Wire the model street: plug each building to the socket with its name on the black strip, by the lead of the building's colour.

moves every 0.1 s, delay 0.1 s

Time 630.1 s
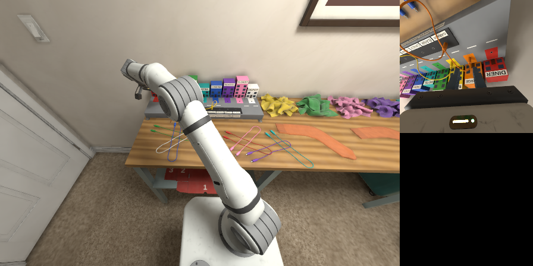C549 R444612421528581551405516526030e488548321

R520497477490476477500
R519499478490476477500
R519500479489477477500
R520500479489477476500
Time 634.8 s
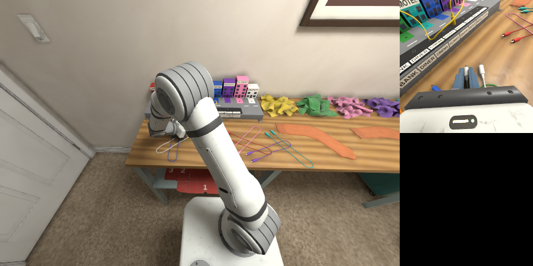C549 R491643382567554551561500420011e491538311

R500491500
R499480500500500500500
R499467498
R498460497
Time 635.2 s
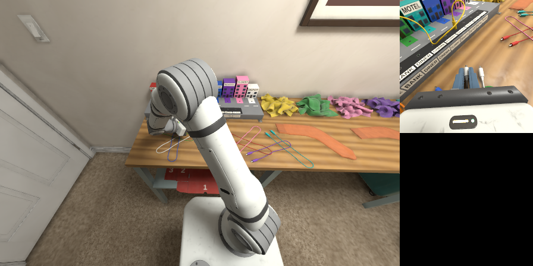C549 R490635381567554551561500421011e494534307

R497454495
R495452494
R493452492500499500500
R493452492500498499500
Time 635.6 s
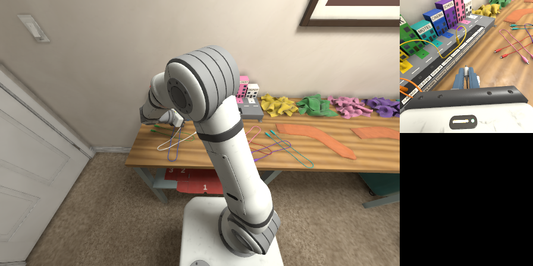C549 R488616379566554551561500421011e502526298

R493452491500497499500
R492452491500496500500
R492453491500495500500
R493453491500495500500
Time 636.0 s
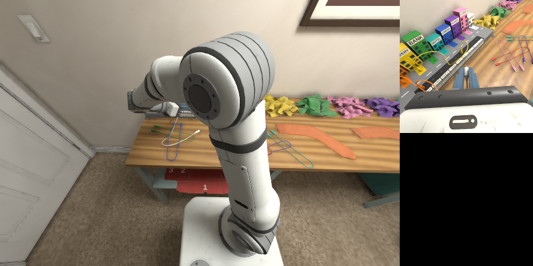C549 R485596375563554555566500425011e509521289

R492453491500495500500
R492452491500495500500
R492452491500495500500
R493453491500496500500
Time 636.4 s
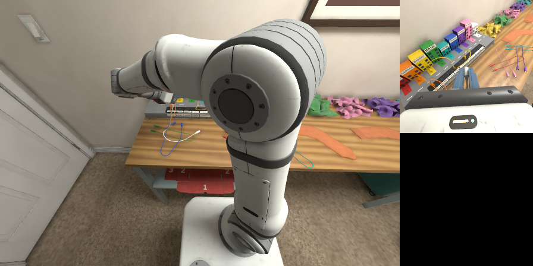C549 R481577372559555559571499430011e516517281

R493453491501496500500
R493453492500495500500
R493453492500495500500
R493453492500495500500
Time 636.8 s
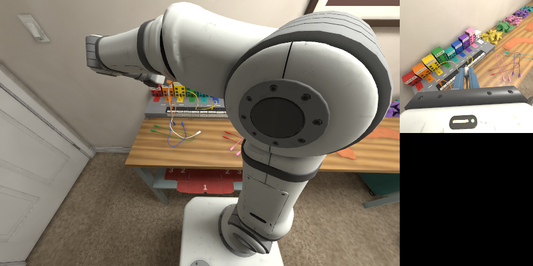C549 R478557368555555563576500435011e521516276

R493452492501495500500
R494452493500495500500
R495452493500496500500
R496452495500496500500
